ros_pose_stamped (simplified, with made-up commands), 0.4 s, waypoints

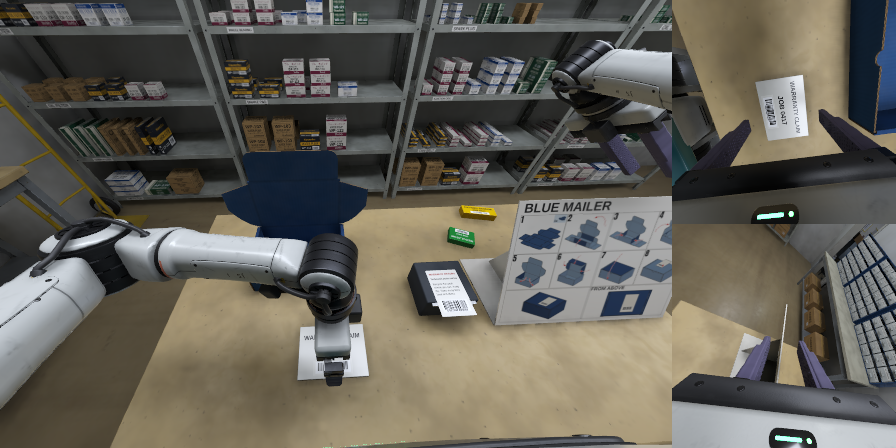R 505 -651 317, -34 -74 -59, -87 1 50, 50. L 298 -7 79, 0 0 -100, 100 -1 0, 127. Base. Camera 151 -5 558, 70 -4 -72, -6 -100 0
right_pose: {position: {x: 0.5052, y: -0.6509, z: 0.3167}, orientation: {x: 0.696, y: -0.555, z: 0.108, w: 0.442}}
right_gripper: {position: 0.0503}
left_pose: {position: {x: 0.2983, y: -0.0066, z: 0.0786}, orientation: {x: 0.710, y: 0.704, z: 0.000, w: 0.001}}
left_gripper: {position: 0.1270}
base: {forward: 0.0000, left: 0.0000, turn_left: 0.000}

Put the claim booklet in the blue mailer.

right_pose: {position: {x: 0.5067, y: -0.6558, z: 0.3166}, orientation: {x: 0.693, y: -0.555, z: 0.108, w: 0.446}}
left_pose: {position: {x: 0.2984, y: -0.0045, z: 0.0144}, orientation: {x: 0.710, y: 0.704, z: 0.000, w: 0.001}}
